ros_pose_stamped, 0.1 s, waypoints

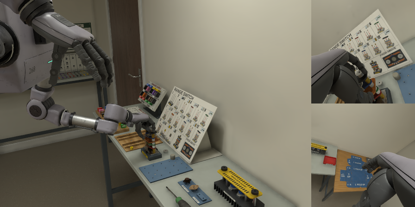R 326 -311 600, 0 0 -100, 100 0 0, 96, tips 15 -12 123, 26 105 124, 5 106 125, -16 106 122, -40 102 103. L 346 388 147, 24 25 -94, -64 -69 -34, 27, tips 15 -18 124, 23 -77 126, 5 -43 74, -11 -40 66, -27 -38 59. Base. Camera 554 -886 752, -12 94 -33, 99 11 -4
right_pose: {position: {x: 0.3262, y: -0.3114, z: 0.5998}, orientation: {x: 0.707, y: 0.707, z: 0.000, w: 0.001}}
right_gripper: {position: 0.0960}
right_thumb: {thumb_x: 0.0150, thumb_y: -0.0120, thumb_z: 0.1231}
right_index: {index_x: 0.0259, index_y: 0.1054, index_z: 0.1244}
right_middle: {middle_x: 0.0050, middle_y: 0.1063, middle_z: 0.1253}
right_ring: {ring_x: -0.0161, ring_y: 0.1062, ring_z: 0.1217}
right_little: {little_x: -0.0397, little_y: 0.1020, little_z: 0.1032}
left_pose: {position: {x: 0.3462, y: 0.3882, z: 0.1467}, orientation: {x: -0.917, y: 0.359, z: -0.067, w: 0.161}}
left_gripper: {position: 0.0267}
left_thumb: {thumb_x: 0.0151, thumb_y: -0.0184, thumb_z: 0.1241}
left_index: {index_x: 0.0232, index_y: -0.0771, index_z: 0.1256}
left_middle: {middle_x: 0.0050, middle_y: -0.0432, middle_z: 0.0737}
left_ring: {ring_x: -0.0113, ring_y: -0.0403, ring_z: 0.0662}
left_little: {little_x: -0.0271, little_y: -0.0380, little_z: 0.0592}
base: {forward: 0.0000, left: 0.0000, turn_left: 0.000}

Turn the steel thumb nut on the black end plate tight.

right_pose: {position: {x: 0.3248, y: -0.3105, z: 0.5993}, orientation: {x: 0.707, y: 0.707, z: 0.000, w: 0.000}}
left_pose: {position: {x: 0.3331, y: 0.3983, z: 0.1467}, orientation: {x: -0.920, y: 0.354, z: -0.060, w: 0.161}}
left_gripper: {position: 0.0259}
left_thumb: {thumb_x: 0.0149, thumb_y: -0.0179, thumb_z: 0.1241}
left_index: {index_x: 0.0232, index_y: -0.0737, index_z: 0.1251}
left_middle: {middle_x: 0.0050, middle_y: -0.0432, middle_z: 0.0738}
left_ring: {ring_x: -0.0114, ring_y: -0.0403, ring_z: 0.0663}
left_little: {little_x: -0.0274, little_y: -0.0380, little_z: 0.0593}
base: {forward: -0.0003, left: 0.0001, turn_left: 0.001}
